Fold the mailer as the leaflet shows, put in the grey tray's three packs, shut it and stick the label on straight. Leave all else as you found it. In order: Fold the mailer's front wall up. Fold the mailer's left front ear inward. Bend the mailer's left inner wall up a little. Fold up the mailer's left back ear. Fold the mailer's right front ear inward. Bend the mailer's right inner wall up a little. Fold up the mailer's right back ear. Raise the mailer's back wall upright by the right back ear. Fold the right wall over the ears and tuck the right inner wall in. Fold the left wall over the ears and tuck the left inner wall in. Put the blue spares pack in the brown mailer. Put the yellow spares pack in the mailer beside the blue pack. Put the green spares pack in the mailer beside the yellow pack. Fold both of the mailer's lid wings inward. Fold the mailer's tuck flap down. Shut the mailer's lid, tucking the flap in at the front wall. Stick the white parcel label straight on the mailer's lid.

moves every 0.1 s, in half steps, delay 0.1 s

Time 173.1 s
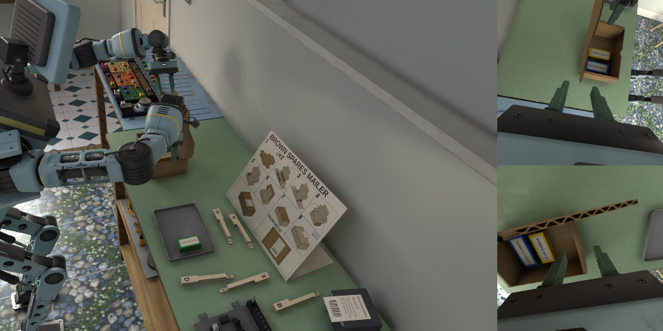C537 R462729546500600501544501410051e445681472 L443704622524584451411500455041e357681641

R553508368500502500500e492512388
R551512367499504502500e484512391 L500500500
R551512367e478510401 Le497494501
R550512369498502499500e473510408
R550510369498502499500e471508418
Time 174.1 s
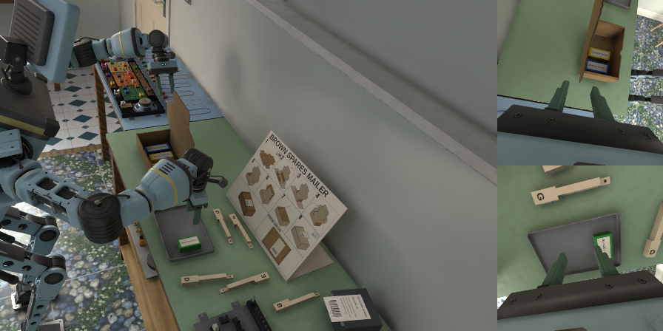C537 R489734476500600500540500408051e435686423 L443704622524584451411500455041e357680641

R514502463
hold
hold
hold
hold
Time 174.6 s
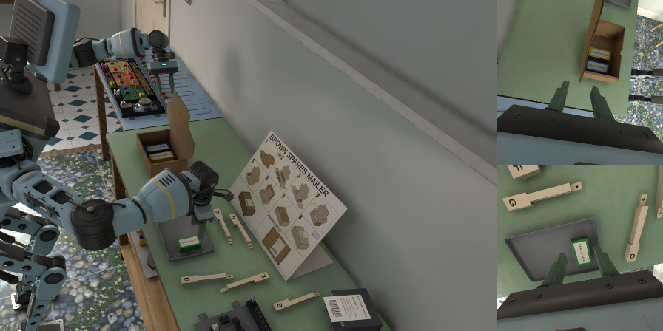C537 R493735466500600500539500408051e432687419 L443704623524584451411500455041e357680641

R487518495
R474538490
R475552488
R483552494
R493548497
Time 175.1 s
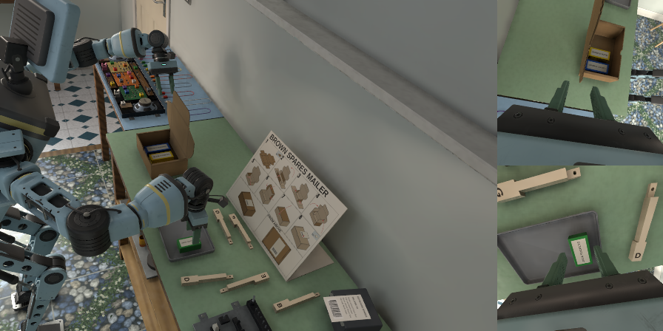C537 R489742465500600500539500408051e430690416 L443704622524584451411500455041e357680641

R498540499
R500522500
R500506500500500500497e500494500
hold
R500500500500500500497
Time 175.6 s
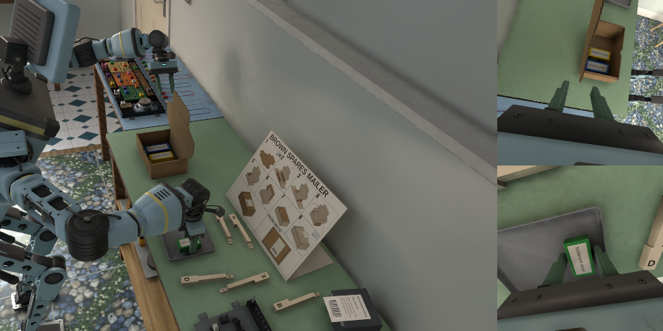C537 R488750464500600500539500408048e429692415 L443704622524584451411500455041e357680641

hold
R500500500500500500497
hold
R500498500500500500497
R500500500
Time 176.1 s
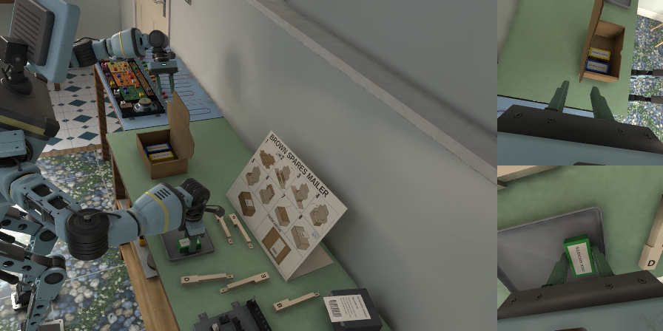C537 R488750464500600500539500408042e429691415 L443704623524584451411500455041e357680641

R500500500500500500497
hold
R500494500
R499464504
R496430516
R487412557
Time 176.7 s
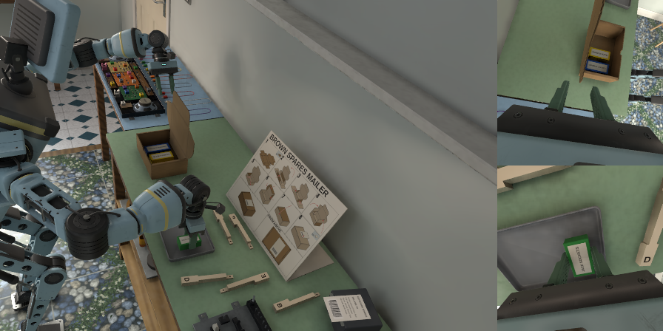C537 R488745465500600500539500408039e429691415 L443704622524584451411500455041e357680641

R476414600
R466436628e539470564
R458462638500498500500e540474575
R454484641e539484583
R453494645500498500500e537488593
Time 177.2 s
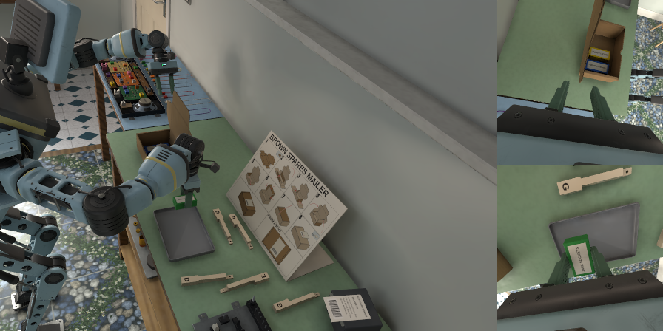C537 R479728494500600500540500408039e437684428 L443704623524584451411500455041e357681641

R450502646500496500500
R450500646
R451500644502496501500
R451502644e509490621
R449506639
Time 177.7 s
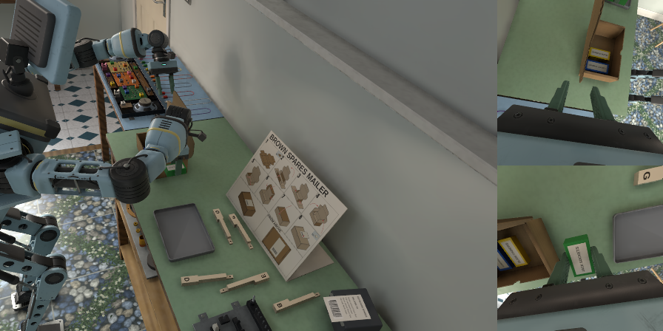C537 R466728533500600500543500410039e445682457 L443704622524584451411500455041e357681641

R450508631501498498500
R457512601
R469508570
R485504533
R495500509
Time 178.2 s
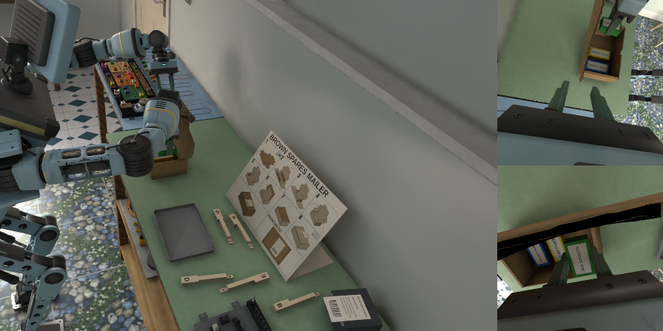C537 R455730561500600499544499410039e443682485 L443704623524584451411500455041e357681641

R500500500
hold
R500504500
R501530498e501506496
R501558498
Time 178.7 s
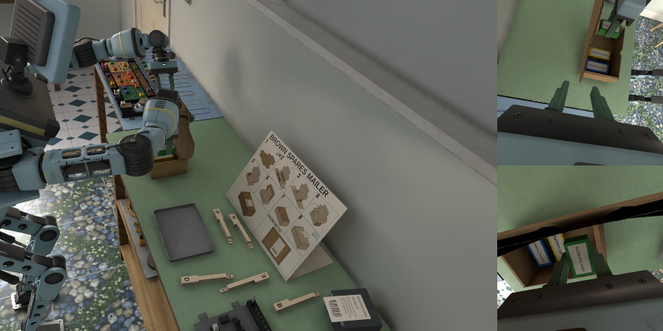C537 R455731561500600500543500410039e443683486 L443704623524584451411500455041e357681641

R498574499
R498574499
R500560500502500501500
R500542500
R500522500
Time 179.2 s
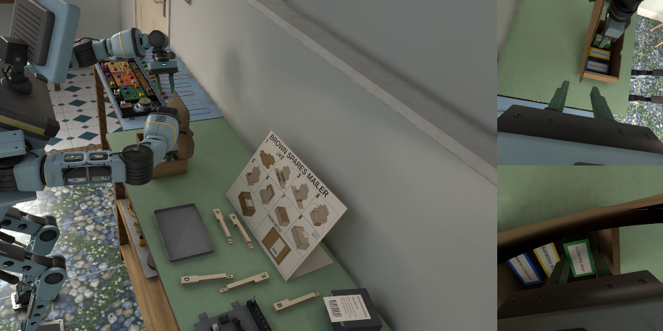C537 R455749561500600500543500410039e443691485 L443704623524584451411500455041e357680641

R500508500500500500509
R500502500
hold
hold
R500492500
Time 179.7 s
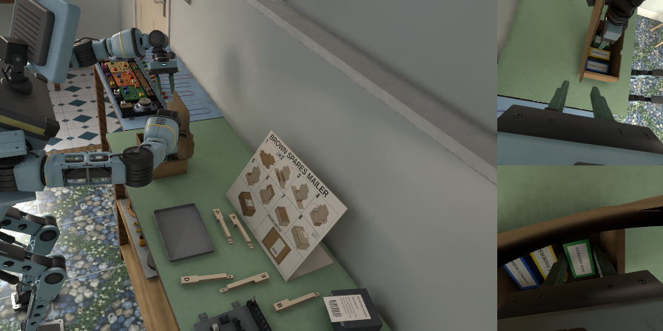C537 R455751561500600500543500410048e443693485 L443704623524584451411500455041e357680641

R500462500
R501428498e501460498
R503408493500494500500e500448494
R506404483503486499497e502454479
R515416467512464496500e507468447
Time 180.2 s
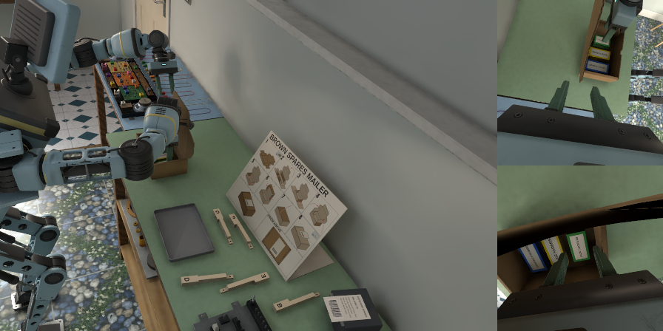C537 R455735560500600501546501411048e443685484 L443704623524584451411500455041e357681641

R521432450521442495497e511480416
R527440442526432495500e509490405
R527444440526430495500e504500407
R533448448524428494500e499506420
R539452459526428493500e498508444
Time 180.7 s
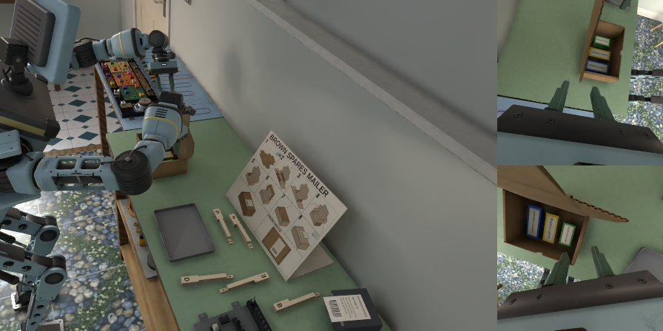C537 R461717546499598521586511450042e445681464 L443704622524584451411500455041e357681641

R548462476529430492500e498514461
R556468489529432492497e498514482
R561472498529432492497
R561472502531432491500
R554478504529438492500
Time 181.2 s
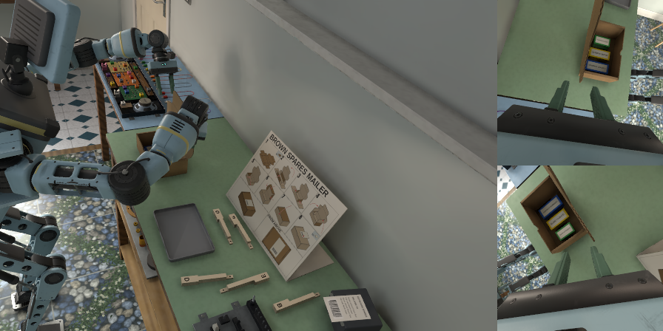C537 R476707541486589543599509514039e445684456 L443704622524584451411500455041e357681641

R546482503523450492500
R527490502513472494500
R510496502505490498500
R500498500
hold
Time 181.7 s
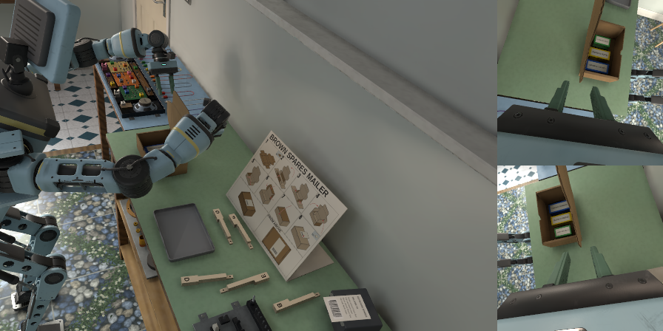C537 R484704542476584549590500544039e446685464 L443704623524584451411500455041e357681641

hold
hold
R492520514498500499494 L503520486499500502493
R486540527497500501500 L507540475499498502500
R483552532499500502493 L510552469
R484548530499502502493e500520504 L509548471498500499493
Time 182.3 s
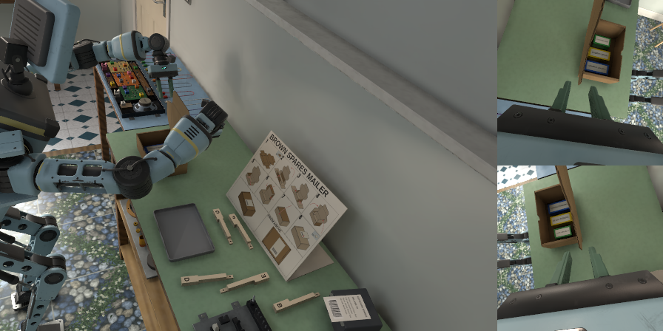C537 R482708544476584548590501544033e446687465 L444708620524584451411499455034e357683641

R486540525 L509540476
R488532519500500500493 L509532482500500500493
R494520510 L504520489
R499508504500500500493 L502506494500500500493
hold
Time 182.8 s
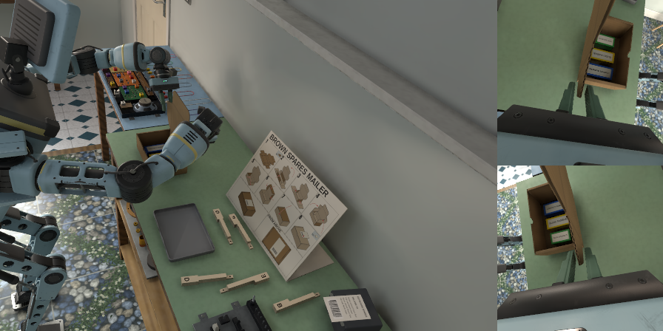C537 R479718550475584548590502543019e446691466 L446718614524584451411499455020e358688641

R500500500500500500496 L500498500500500500495
hold
R500500500500500500497 L500500500500500500497
hold
R498500499500504500500 L498500499500496500500
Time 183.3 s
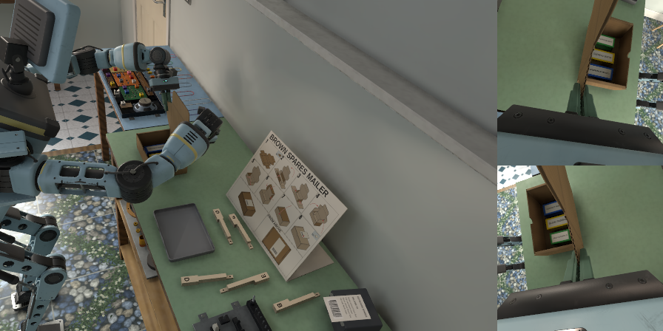C537 R479718550475584548590502543002e446691466 L446718614524584451411499455003e358688641

R493498497500522500500 L493500495500476500500
R482498495500544500497 L487500491500454500497
R475498497500560500500e494498431 L482498485500442500500e446490539
R473498498500566500500 L481498482500436500500
R473498503501568498504 L483498476500432500504
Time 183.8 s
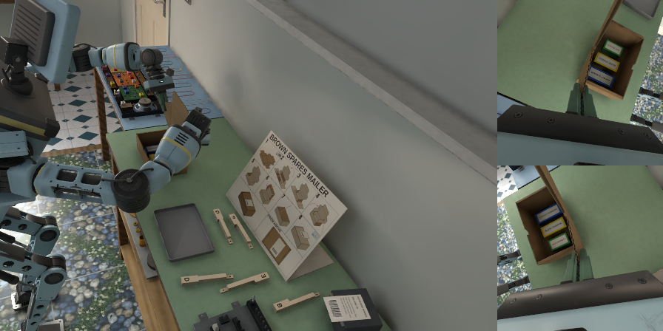C537 R476718550491584553599501516002e445692456 L444718612537584460427499431002e350688647

R473500504501568498500 L486500475501432498500
R472500506501566496500 L487500472501434496500
R471502508504566495500 L490502470502434494500
R472502513507566492500e503484520 L493502469501434492500e520472488
R473504515508566490500e505482536 L493504467502436488500
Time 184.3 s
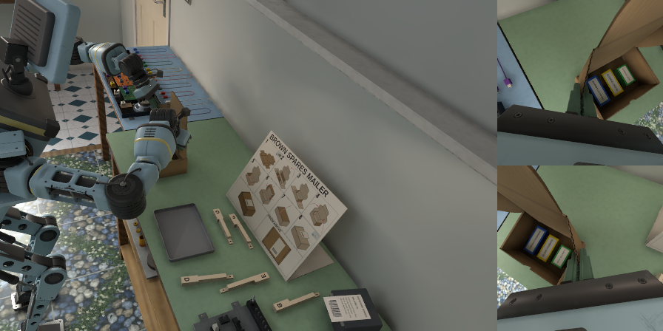C537 R469718550526583549589499455002e444689449 L440718606556583491483501402002e344682650

R472506517514564486500 L495508468502438484500
R473512515517560483500 L496512466502440477500
R473516513522552476500 L493518467505448470500
R472520511526540467500 L490522470508460462500
R473528503527520457500e501534526 L485530477515480454500e532532478
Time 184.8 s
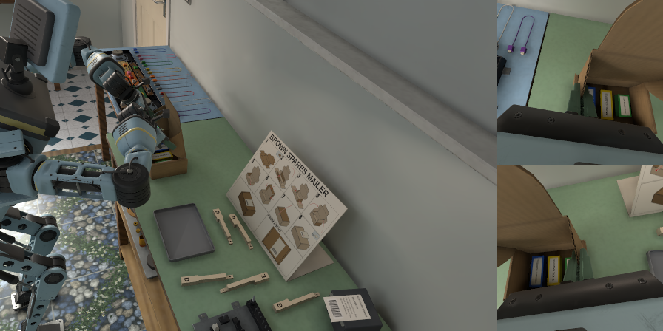C537 R462721553562571533549499413002e446689460 L438720599565570529540501408002e355680643

R475534497526504450500e499532508 L482536485523496451500e518540492
R481532495521494452500e498532499 L483534487525506456500e513544494
R486528497516490459500e498534499 L487530491523508464500e506538496
R492518499508492473500 L494520493517508479500
L498508493
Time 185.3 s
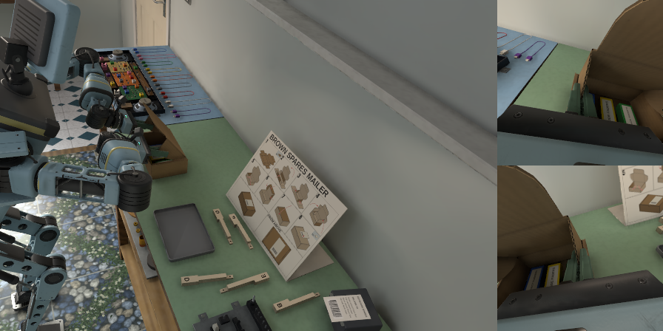C537 R457729551586532540542501409002e445698463 L433728596584532544547499412002e360691640

L502502494
hold
R498500506 L502502494502504501512
L491498490501504503500
L479494483499504508514
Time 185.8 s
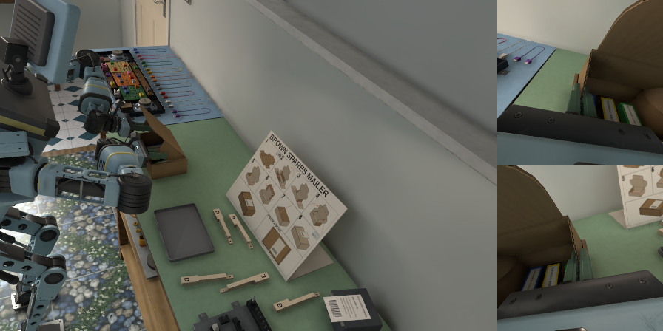C537 R456729551587528541543500410002e445699463 L433729596585527544546500411002e360692640

L463486484496502511500
R503500499 L451480483494500517509e493478506
L455480506490506537500e464460527
L464480538487514557509e423476554
L477472549493526562500e411478558
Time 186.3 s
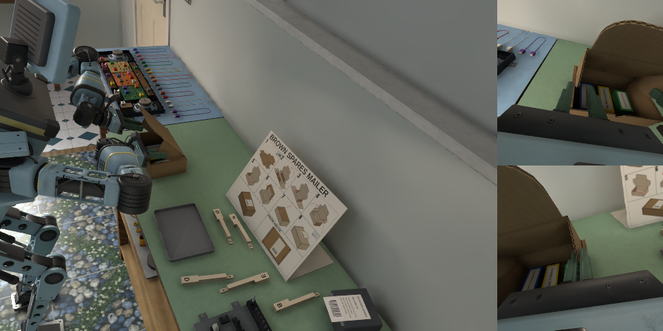C537 R456729551586528543544500410002e445699463 L423726592581543540543502410026e356687642

L489462541502542556510
L500448528511554549500
L504442519515560544508
L510444512516562543500
L519446512516562543508
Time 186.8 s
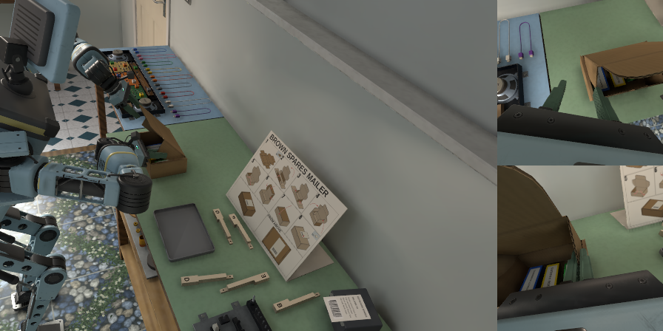C537 R456729552586528542544499410002e445699463 L420715602560579515501518402053e338677652

L531454510513564544500
L541462509509566542507
L548470508506564539500
L549476506505562538500
L550482487506554534500
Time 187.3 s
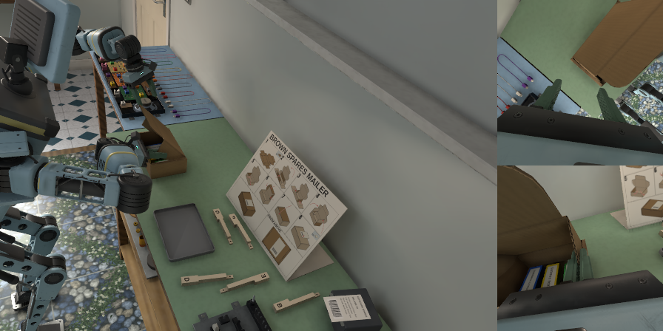C537 R456729552586528542544499410002e445699463 L429702604528596496439515422068e350670644

L553490458508542529500
L554498426509532521500e588484393
L555506401510526519503e583486373
L541512404508518514500e564496390
L515516427503508508500e533504438
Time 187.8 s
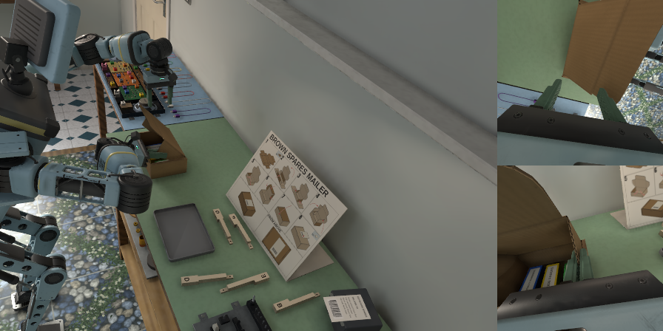C537 R456729552586528542544499410002e445699463 L443700590500600496413498451068e373666617

L488524453500502504500e509510487
L471528463499500504500e500510511
L468538471499500504500
L474552477
L489562489
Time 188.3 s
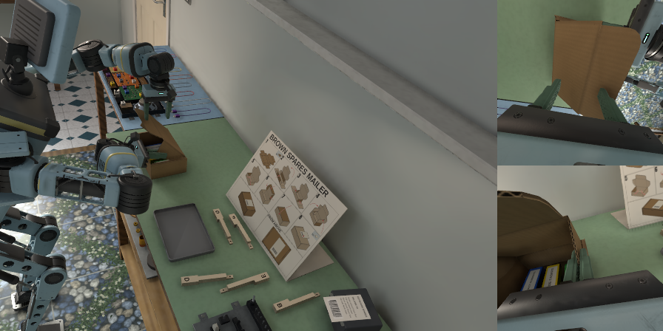C537 R456730552586527543545500410002e445699463 L441706577494600497411494455070e377668612

L506562500
L517556506502500494482
L521552508506500483500
L512524507508498479500
hold
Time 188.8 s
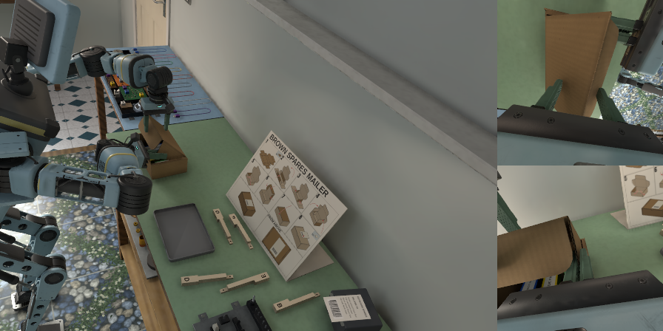C537 R456730551587528542544499410003e445699463 L441718576497600498411496455058e377674615

hold
L506508502501500496500
hold
hold
hold
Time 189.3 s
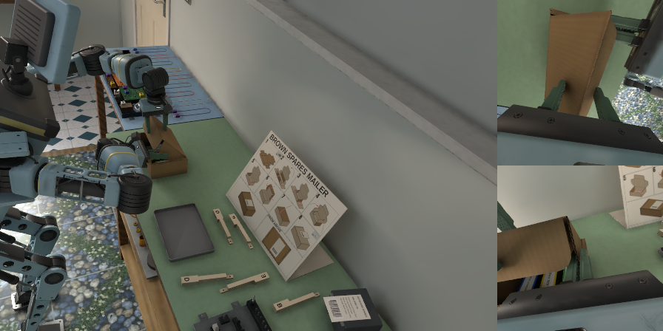C537 R456730551587528541543499410002e445699463 L442719576502600501411502455053e377674616

R486492497502498501512
R474488490499498504514
R456482481496498511500
R451476471490498520509e503474486
R475476458479492533500e499454452
